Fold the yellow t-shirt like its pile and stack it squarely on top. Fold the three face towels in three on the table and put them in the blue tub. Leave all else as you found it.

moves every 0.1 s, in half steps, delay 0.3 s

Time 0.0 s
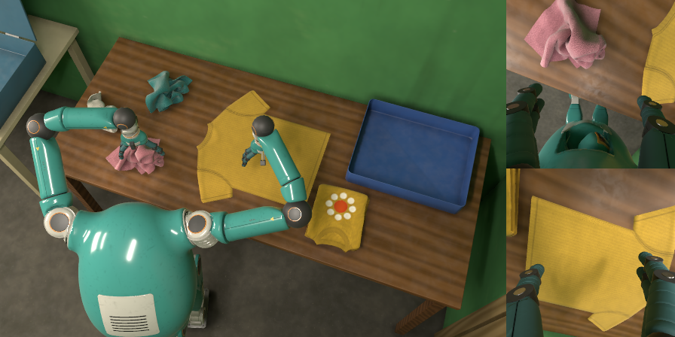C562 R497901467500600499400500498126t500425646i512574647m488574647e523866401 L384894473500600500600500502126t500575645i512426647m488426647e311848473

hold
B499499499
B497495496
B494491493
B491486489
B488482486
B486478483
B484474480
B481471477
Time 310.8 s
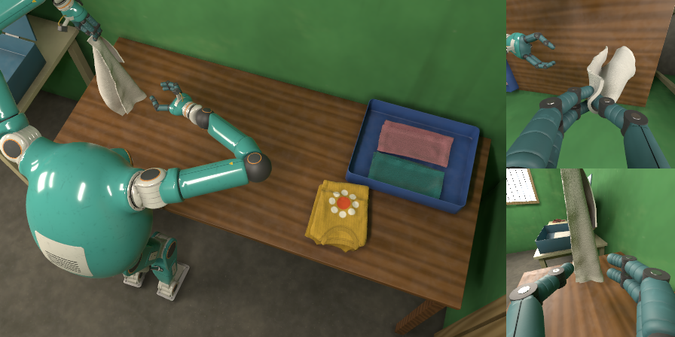C562 R402870521422517560561500579045t500468645i512531647m488531647e492840429 L353819546531595501413528542000t500508646i512497647m488496647e277787508

hold
hold
hold
hold
hold
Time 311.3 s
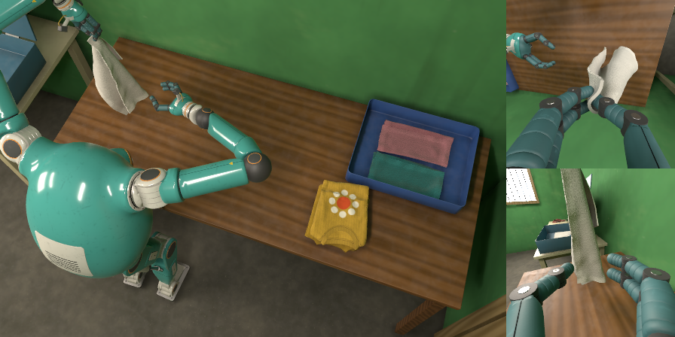C562 R402870521422517560561500579045t500468645i512531647m488531647e492840429 L353819546531595501413528542000t500508646i512497647m488496647e277787508

hold
hold
hold
hold
hold
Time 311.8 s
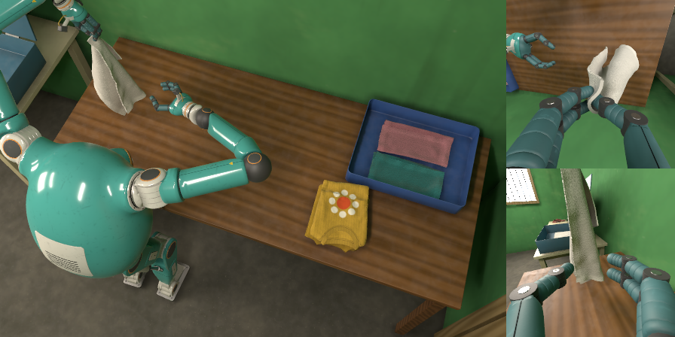C562 R402870521422517560561500579045t500468645i512531647m488531647e492840429 L353819546531595501413528542000t500508646i512497647m488496647e277787508

hold
hold
hold
hold
hold
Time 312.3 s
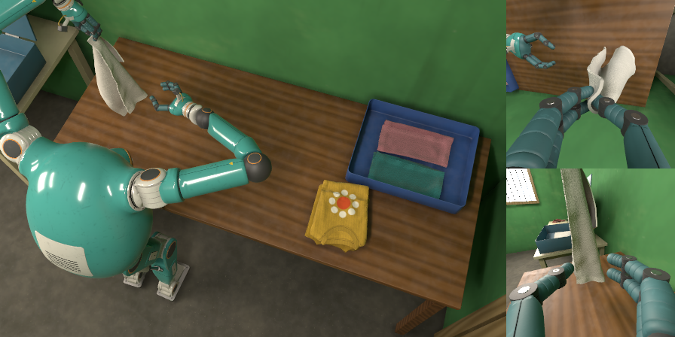C562 R402870521422517560561500579045t500468645i512531647m488531647e492840429 L353819546531595501413528542000t500508646i512497647m488496647e277787508

hold
hold
hold
hold
hold
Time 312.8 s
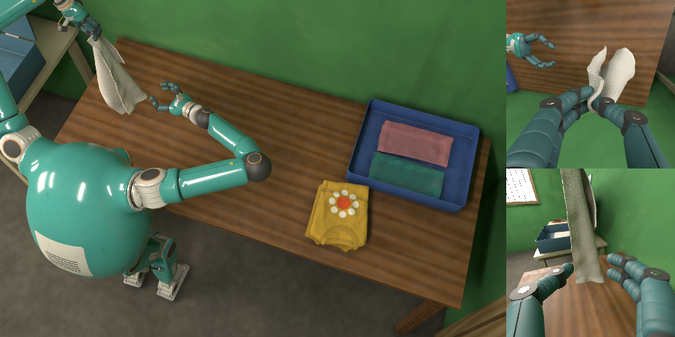C562 R402870521422517560561500579045t500468645i512531647m488531647e492840429 L353819546531595501413528542000t500508646i512497647m488496647e277787508

hold
hold
hold
R497498534500490500500t500502500i500498500m500497500
R496498566499480498500t500503500e477464580
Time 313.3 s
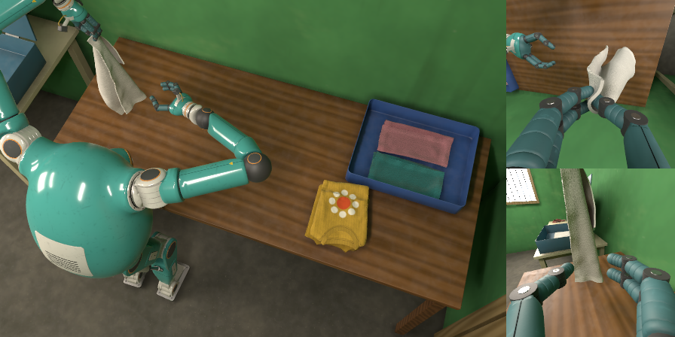C562 R402870521422517560561500579045t500468645i512531647m488531647e492840429 L353819546531595501413528542000t500508646i512497647m488496647e277787508

R495498580499474496500t500510498i500493498m500493498e465452598 L500500503
R494500579499474496500t500502500i500498500m500498500e458456596
R494502579497476497500m500501500e450466598
R491496576497478497500m500502501e441470597
R472498569499478496500t500498501e435472590
